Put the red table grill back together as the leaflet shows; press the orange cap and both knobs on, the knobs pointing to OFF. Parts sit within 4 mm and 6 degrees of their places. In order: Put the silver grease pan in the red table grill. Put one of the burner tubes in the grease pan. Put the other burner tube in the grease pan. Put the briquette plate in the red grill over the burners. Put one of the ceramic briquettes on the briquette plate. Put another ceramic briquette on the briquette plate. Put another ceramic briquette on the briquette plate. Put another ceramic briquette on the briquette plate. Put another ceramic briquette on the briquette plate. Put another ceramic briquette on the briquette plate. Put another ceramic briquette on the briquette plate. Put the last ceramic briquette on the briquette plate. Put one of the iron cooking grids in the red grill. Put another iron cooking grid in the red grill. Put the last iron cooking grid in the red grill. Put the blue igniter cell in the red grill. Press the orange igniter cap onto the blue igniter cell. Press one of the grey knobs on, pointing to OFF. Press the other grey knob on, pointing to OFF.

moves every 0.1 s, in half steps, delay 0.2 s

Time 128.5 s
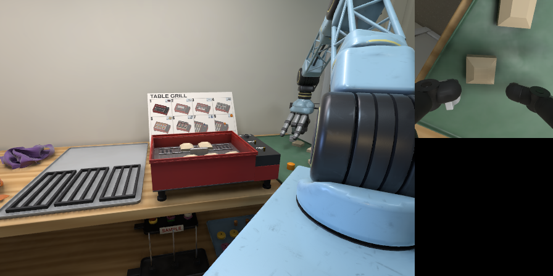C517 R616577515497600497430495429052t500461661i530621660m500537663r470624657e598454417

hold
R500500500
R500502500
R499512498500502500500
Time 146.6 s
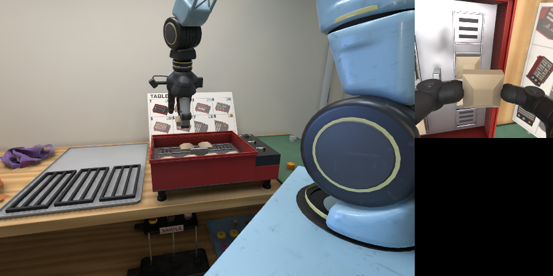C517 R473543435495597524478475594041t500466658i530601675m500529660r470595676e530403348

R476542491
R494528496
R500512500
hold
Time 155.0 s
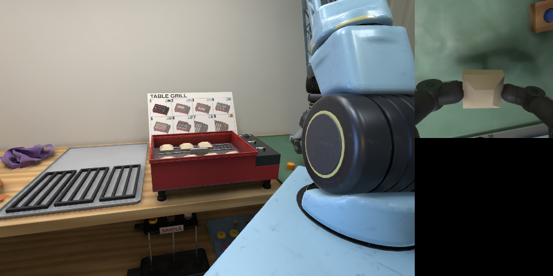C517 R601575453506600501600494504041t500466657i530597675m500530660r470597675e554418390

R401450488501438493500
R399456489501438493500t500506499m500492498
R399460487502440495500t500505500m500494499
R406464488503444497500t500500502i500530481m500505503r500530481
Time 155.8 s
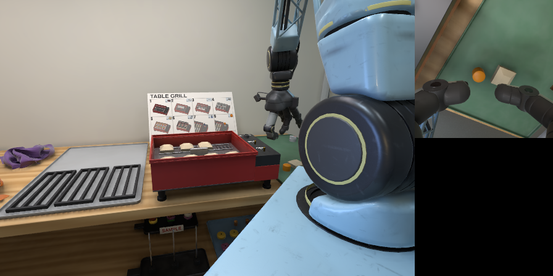C517 R567559449511599510571485569030t500472658i530618662m500525660r470622659e545405364

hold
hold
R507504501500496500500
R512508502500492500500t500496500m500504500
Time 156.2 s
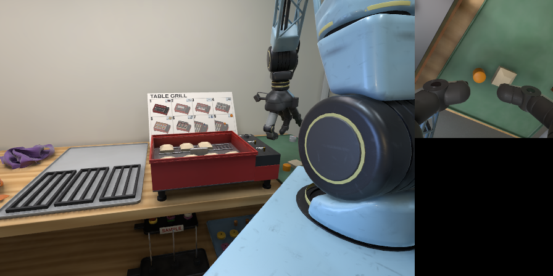C517 R567559449510599510571486569030t500472658i530624657m500526660r470624658e545405364

R518512501498480501500t500493500m500508500
R522516501498468501500t500490503m500510503
R528522503497454503500
R532526504497446503500
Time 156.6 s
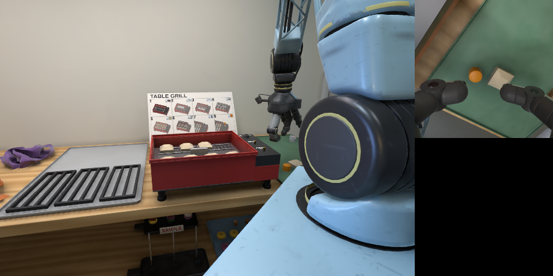C517 R570561449509599510564486576040t500468658i530624657m500531660r470624658e547406366

R535528506494440502500
R535528505494438502500
R535528505496438500500
R535528505496440500500
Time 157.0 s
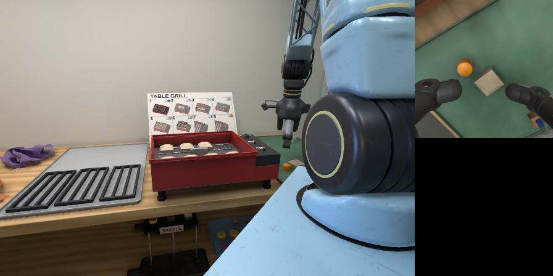C517 R576566450503600509528491595051t500462661i530624657m500536663r470624658e554408371

R532526504496440500500
R532526504496444500500
R530524504497456499500
R523522503497468499500
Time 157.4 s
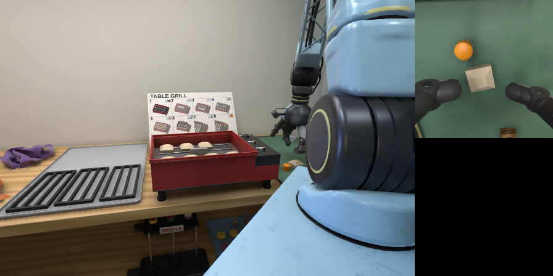C517 R584573451499600505479494598051t500462661i530624657m500536663r470624658e566412379

R517514504
R510508502500494500500
R504504500
hold
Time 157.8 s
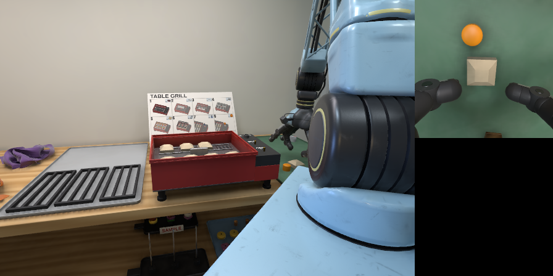C517 R588576452498600504465496593051t500462661i530624657m500536663r470624658e570414382

R500498500500502500500
R500498500
R500502500
R502512499
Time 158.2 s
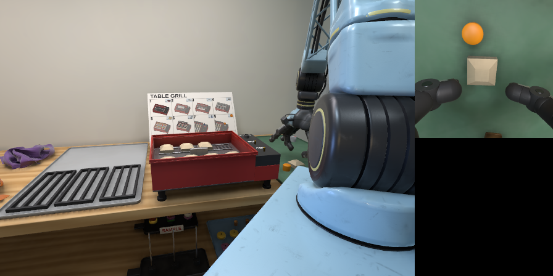C517 R588577452498600504465496594051t500462661i530624657m500536663r470624658e570414382

R502522499
R501540497500502500500
R501552497
R500548500
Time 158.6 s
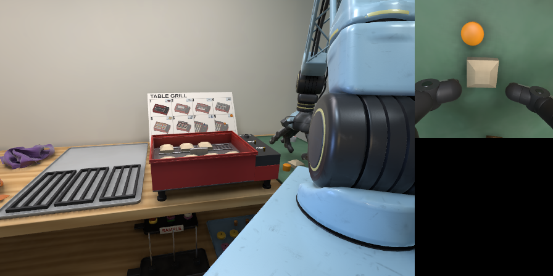C517 R589581451498600504465496594051t500462661i530624657m500536663r470624658e571417385

R500534500t500502497m500499497
R499520498t500506497m500495497
R499512498
Rt500503499m500496500
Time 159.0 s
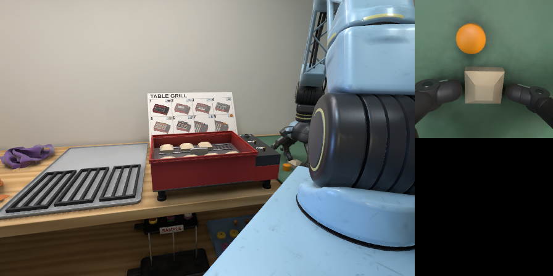C517 R589589451498600504466496594047t500464659i530624657m500534661r470623658e573421391

R500500500t500497502m500499500
Rt500499501i500499501m500496498r500500499
Rt500502500i500493506m500492497r500496503
Rt500505498m500490496r500493506
Rt500505499i500492506r500493506
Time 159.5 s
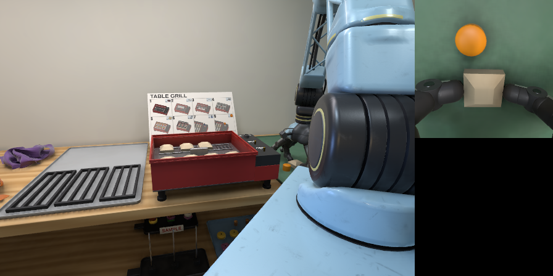C517 R589590451498600504466496594045t500464659i530624657m500532660r470623659e573421392

Rt500506497i500492506r500494504
Ri500492506m500492498r500495504
R500498500i500492505r500495503
R500490500i500492505r500494504
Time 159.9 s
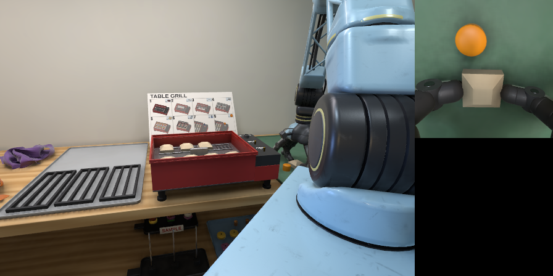C517 R589590451498600504466496594041t500465659i530613666m500529659r470611668e573421392

R500478500i500492505
R497456499i500492505m500491497r500496502
R492436497503500501500
R479412496505502502500
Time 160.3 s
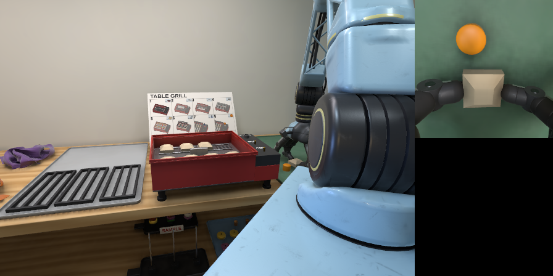C517 R589587451498600504466496594041t500466658i530604672m500530660r470605672e572418388

R465402494505506502500i500498501r500496502
R445404493505506502500
R427416492507506501500r500495502
R413430490508506503500
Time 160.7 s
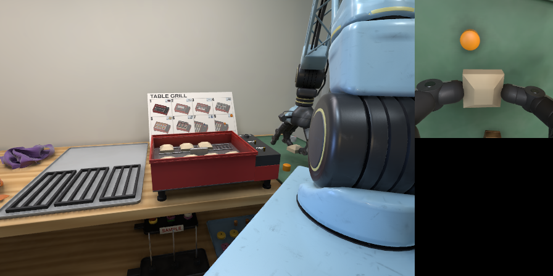C517 R585571451498600507468492594041t500466658i530599675m500530660r470603673e568411376

R403446487508506503500i500499500m500491496r500497501
R397460488506506504500r500497501
R390470489506504504500
R389474489508504503500i500497501
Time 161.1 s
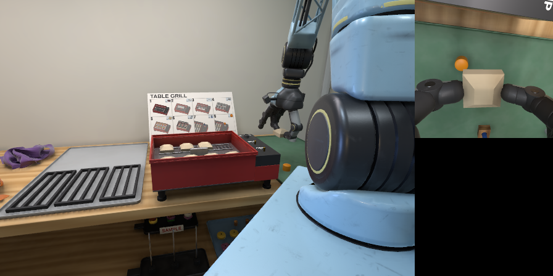C517 R564555449497599514473486595041t500466658i530598675m500530660r470597675e557403357

R388478487508506503500
R387482486508506503500
R390486487508504503500
R394496487505504502500
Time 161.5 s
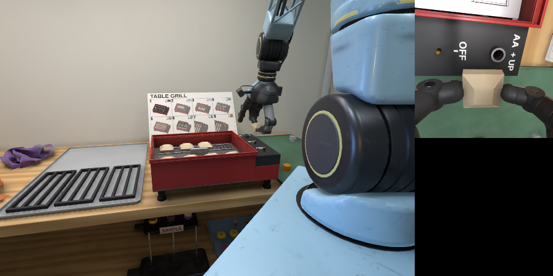C517 R541549446496598520477480595041t500466658i530595676m500529660r470595676e551401349

R402504490505504502500
R428518494
R458524494
R484520498
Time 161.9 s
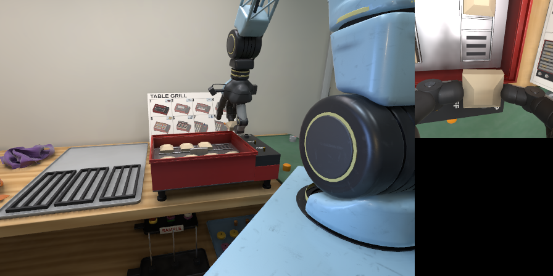C517 R519549444496597524480475595041t500466658i530595676m500529660r470595676e546401348

R496512500
hold
hold
hold
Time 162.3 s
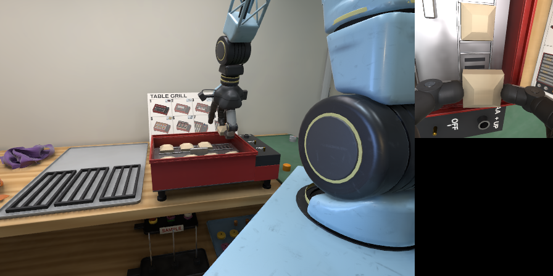C517 R515553443496597524480475595041t500466658i530595676m500529660r470595676e545402351

R502508499507500501500
R500518500512500503500
R499534498511500504500
R500544500506502504500t500503499m500493498
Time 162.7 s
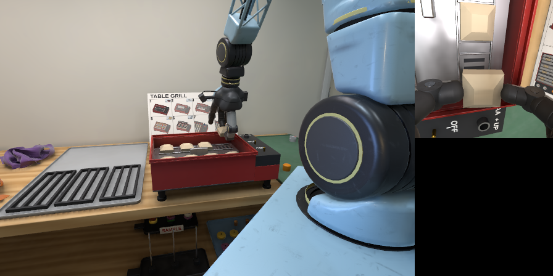C517 R516554443495596527480472594041t500466658i530595676m500529660r470595676e545401351

R500542500503500501500t500501499m500498499
R500528500t500499500m500501500
R499516498
R500510500t500498500i500509496m500504500r500508496
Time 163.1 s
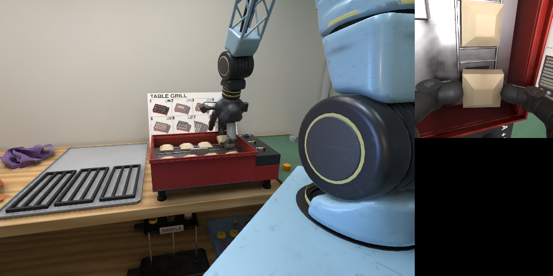C517 R515563444493595531481468593041t500465658i530595676m500529659r470595676e542403357

R500506500i500519490r500519490
Rt500499500i500522486m500503501r500520488
Ri500517488r500517488
Ri500510492r500512491
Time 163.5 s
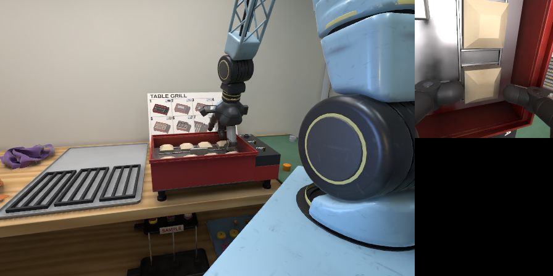C517 R515564444493595531481468593046t500464658i530612667m500533660r470611668e542404358

Ri500507494r500508493
Rr500504496
R500498500i500503497r500501499
R500488500r500503497
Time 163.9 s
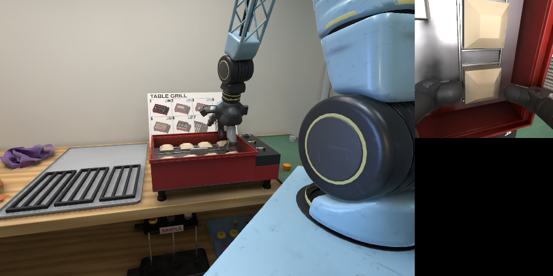C517 R515564443493595531481468593047t500464658i530623658m500533660r470621660e542404358

R497476499t500501500m500498500r500505496
R485460496500498500500t500500501m500499500
R468448492500494500500t500501500i500499501m500496499r500503497
R440450487497488499500i500501500m500498500r500503497
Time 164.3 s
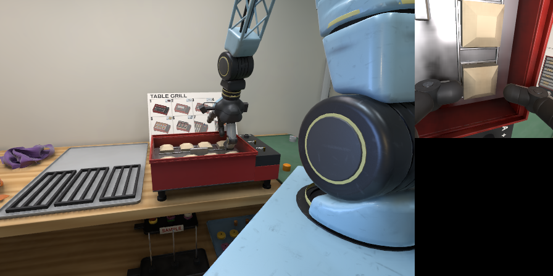C517 R514560443493595531481468593045t500464658i530624657m500532660r470622660e543402354

R415460480495480498500t500503500
R398476476495472498500t500501499i500499501m500497499r500503497
R393486474493466499500t500499500i500499500m500501500r500504497e490504513
R393494474492466497500t500502500m500501500e485508526
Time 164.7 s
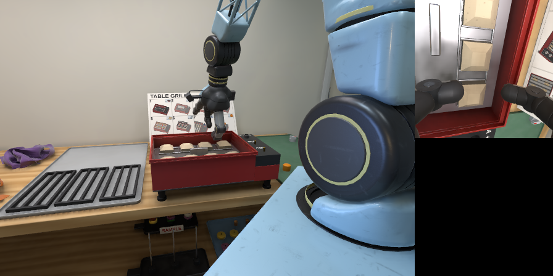C517 R498551439490596528467470590041t500465658i530625657m500530660r470621660e542401348

R392500477492466497500i500501499
R389502474493464499500
R390502473495464498500
R391502475494466496500
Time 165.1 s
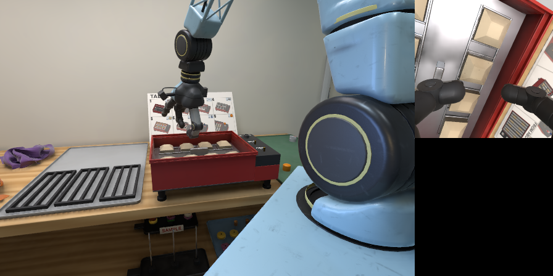C517 R475550434487597520445476580041t500467658i530625656m500531660r470624657e538403355

R391504475494466496500
R391504475494466496500
R391502475496466495500
R389502474496464495500
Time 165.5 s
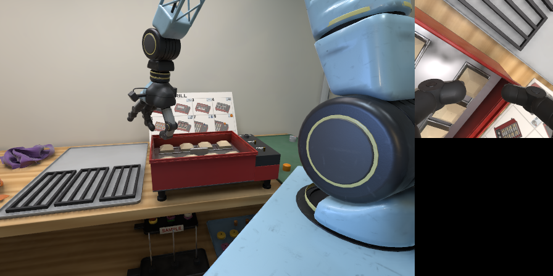C517 R452551428486598512425482564040t500467658i530625657m500531660r470625657e529407363

R390502473496464495500
R391502475497466497500
R390502473497466497500
R390504473498466494500e440542543
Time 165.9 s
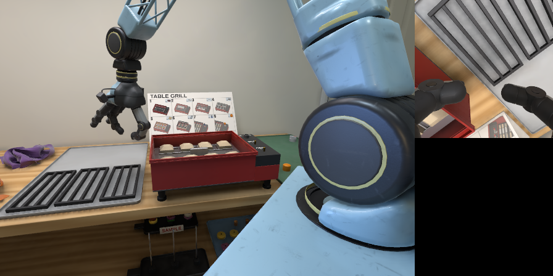C517 R428551422488599506411487543040t500467658i530625657m500531660r470625657e518414371

R391504475498466494500
R389504476499466494500
R390504473499466494500
R390512473499466494500
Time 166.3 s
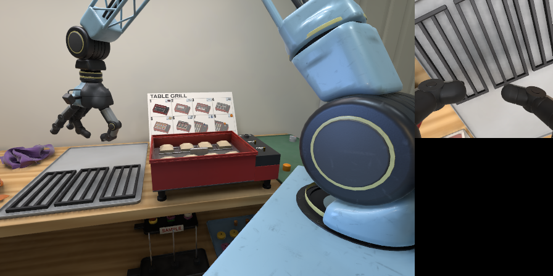C517 R405552417492600502402492519040t500467658i530625657m500531660r470625657e504424380

R393522474500466496500
R400538476500466496500
R409552476500468496500
R430568484501476497500
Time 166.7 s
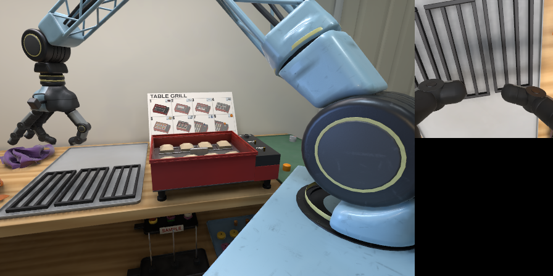C517 R385556412497600500400497497040t500467658i530625657m500531660r470625657e490434383

R452576490502484499500
R476566495502492499500
R490548498
R497528499
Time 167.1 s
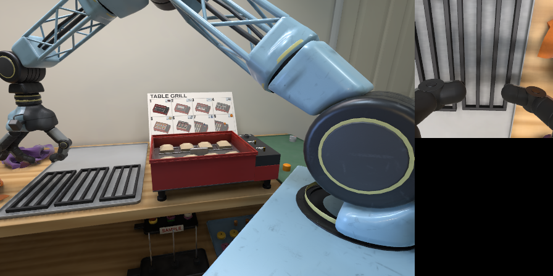C517 R372571408501600500402501481040t500467658i530625657m500531660r470625657e473451386

R500512500501500502500
R500504500
hold
hold
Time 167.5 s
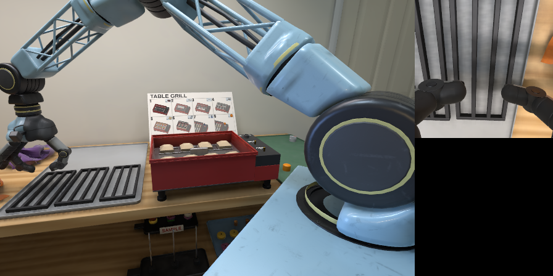C517 R371575408500600500402500480040t500467658i530625657m500531660r470625657e472453386

hold
R502510499
R504524498500498500500
R503544497
R501554497
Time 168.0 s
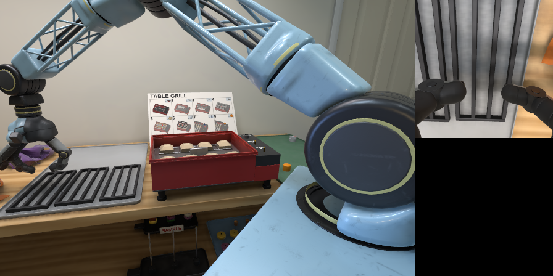C517 R371577408500600500402500480040t500467658i530625657m500531660r470625657e472453386

R500550500e490526513
R501536502t500502500m500499500
R501520502t500505500m500495500
R499510498t500509500m500492500
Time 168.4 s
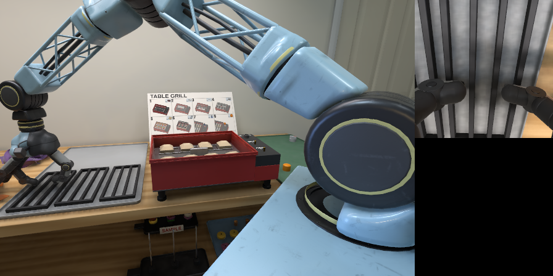C517 R372588408500600500402500480040t500468658i530625657m500531660r470625657e469459389

Rt500510500m500489500
R503502501t500501499i500499501m500497499r500499501
Rt500508495i500495504m500486493r500495505
Rt500515491i500493506m500475486r500493506
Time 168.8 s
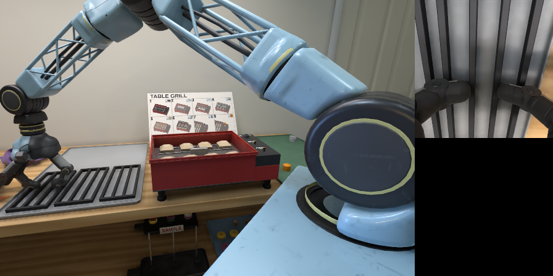C517 R371589408500600500402500480030t500473659i530625657m500526661r470625657e469459389

Rt500518490i500492506m500471483r500493506
R500500500i500492506m500471484r500492506
Ri500492506r500492506
Rt500518490i500492505r500492506
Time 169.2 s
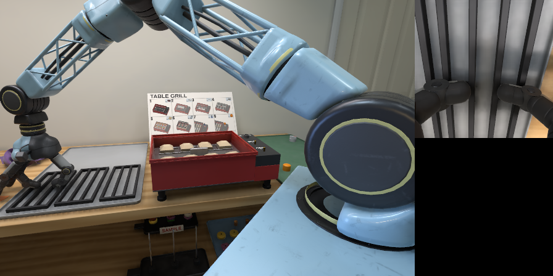C517 R372589408500600500402500480030t500473658i530616664m500526660r470616664e469459389

Ri500492505r500492505
Rt500519490i500492505r500494504
Ri500492505
Ri500492504m500470483r500496502
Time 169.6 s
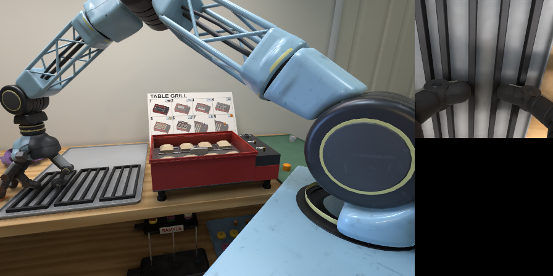C517 R372589408500600500402500480030t500473659i530606670m500526661r470606671e469459389

Ri500491504r500497501
hold
Ri500494503r500496502
Rr500494503
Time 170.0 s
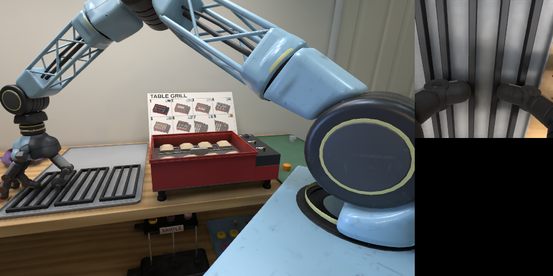C517 R371589408499600500402499480030t500473659i530600673m500526661r470603673e469459389

hold
R502494499
R502482499r500497501
R503456501
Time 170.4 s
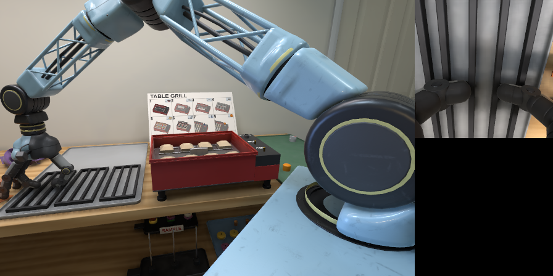C517 R372589408499600500402499480030t500473659i530599674m500526661r470598675e470459389

R507430501t500520489m500470482r500498501
R519404503
R537394504
R558398508
